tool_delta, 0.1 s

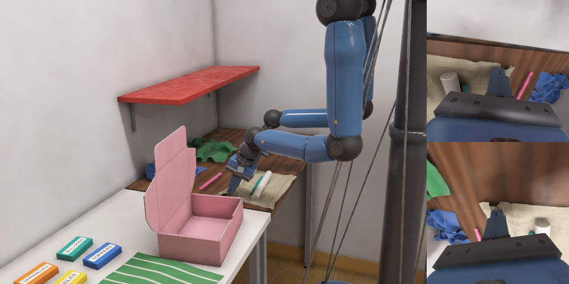R 130 609 1554, -37 91 17, 83 41 -39, 2. L 37 608 1321, -37 91 17, -83 -41 39, 2. Base. Camera 642, -1 31 95, 100 5 0

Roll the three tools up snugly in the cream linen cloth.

R500519493495500500498 L500481493505500500498 B500500500
